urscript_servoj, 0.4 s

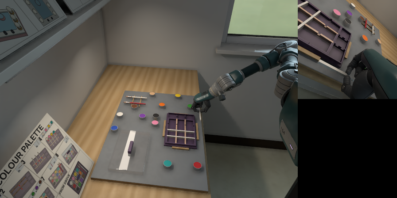R joints 86 110 -117 129 -137 35 -135, 340 -395 36, 0 0 -100, 100 -8 0, 0, tips 18 37 106, 19 53 108, 7 44 63, -10 42 57, -22 41 52. Torso joints 632. Base. Camera 491 600 798, 10 -81 -57, -99 -13 1
servoj([1.5044, 1.9218, -2.0400, 2.2428, -2.3950, 0.6122, -2.3497])
rq_move(255)
set_thumb([0.018, 0.037, 0.106])
set_index([0.019, 0.053, 0.108])
set_middle([0.007, 0.044, 0.063])
set_ring([-0.010, 0.042, 0.057])
set_little([-0.022, 0.041, 0.052])
set_torso([0.632])
set_base([0.000, 0.000, 0.0000])

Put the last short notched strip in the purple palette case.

servoj([1.5733, 1.8977, -2.0409, 2.3213, -2.4888, 0.8133, -2.0935])
set_thumb([0.021, 0.057, 0.093])
set_index([0.023, 0.034, 0.093])
set_ring([-0.010, 0.043, 0.056])
set_little([-0.022, 0.042, 0.051])
